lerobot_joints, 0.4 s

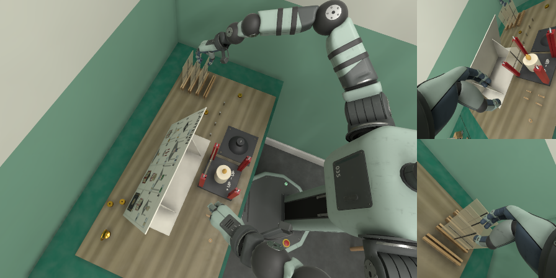R joints 131 53 24 78 31 -6 -48, 589 -481 179, 2 0 -100, 97 -25 2, 26, tips 13 19 105, 20 58 106, 5 59 106, -8 34 55. L joints 162 29 22 124 14 -13 -42, 455 139 290, 1 0 -100, -78 63 0, 39, tips 13 -14 104, 20 -66 105, 6 -66 105, -8 -34 55. Torso joints 727. Base. Camera 540 168 880, -2 -39 -92, -99 -14 8
{"right_j1.pos": 130.7, "right_j2.pos": 53.0, "right_j3.pos": 23.6, "right_j4.pos": 77.8, "right_j5.pos": 31.5, "right_j6.pos": -5.5, "right_j7.pos": -47.8, "right_grip.pos": 33, "right_thumb_x.pos": 12.9, "right_thumb_y.pos": 19.4, "right_thumb_z.pos": 104.6, "right_index_x.pos": 20.3, "right_index_y.pos": 58.5, "right_index_z.pos": 105.5, "right_middle_x.pos": 5.1, "right_middle_y.pos": 58.6, "right_middle_z.pos": 105.6, "right_ring_x.pos": -8.2, "right_ring_y.pos": 33.8, "right_ring_z.pos": 55.1, "left_j1.pos": 162.4, "left_j2.pos": 29.4, "left_j3.pos": 21.6, "left_j4.pos": 124.4, "left_j5.pos": 13.6, "left_j6.pos": -13.1, "left_j7.pos": -41.9, "left_grip.pos": 49, "left_thumb_x.pos": 12.7, "left_thumb_y.pos": -13.8, "left_thumb_z.pos": 104.3, "left_index_x.pos": 20.1, "left_index_y.pos": -65.6, "left_index_z.pos": 105.3, "left_middle_x.pos": 5.6, "left_middle_y.pos": -65.6, "left_middle_z.pos": 105.4, "left_ring_x.pos": -8.4, "left_ring_y.pos": -33.7, "left_ring_z.pos": 55.4, "t1.pos": 727.4, "forward.pos": 0.0, "left.pos": 0.0, "turn_left.pos": 0.0}

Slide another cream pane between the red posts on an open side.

{"right_j1.pos": 127.2, "right_j2.pos": 53.3, "right_j3.pos": 23.6, "right_j4.pos": 78.0, "right_j5.pos": 28.5, "right_j6.pos": -3.5, "right_j7.pos": -47.2, "right_grip.pos": 12, "right_thumb_x.pos": 13.0, "right_thumb_y.pos": 26.6, "right_thumb_z.pos": 104.6, "right_index_x.pos": 20.4, "right_index_y.pos": 48.2, "right_index_z.pos": 105.5, "right_middle_x.pos": 5.1, "right_middle_y.pos": 48.2, "right_middle_z.pos": 105.6, "right_ring_x.pos": -8.3, "right_ring_y.pos": 33.8, "right_ring_z.pos": 54.6, "left_j1.pos": 162.5, "left_j2.pos": 29.4, "left_j3.pos": 21.6, "left_j4.pos": 124.5, "left_j5.pos": 13.6, "left_j6.pos": -13.0, "left_j7.pos": -41.9, "left_grip.pos": 49, "left_thumb_x.pos": 12.5, "left_thumb_y.pos": -14.0, "left_thumb_z.pos": 104.2, "left_index_x.pos": 20.6, "left_index_y.pos": -65.6, "left_index_z.pos": 104.8, "left_middle_x.pos": 5.7, "left_middle_y.pos": -65.7, "left_middle_z.pos": 105.4, "left_ring_x.pos": -8.4, "left_ring_y.pos": -34.0, "left_ring_z.pos": 55.2, "t1.pos": 727.4, "forward.pos": 0.0, "left.pos": 0.1, "turn_left.pos": 0.0}
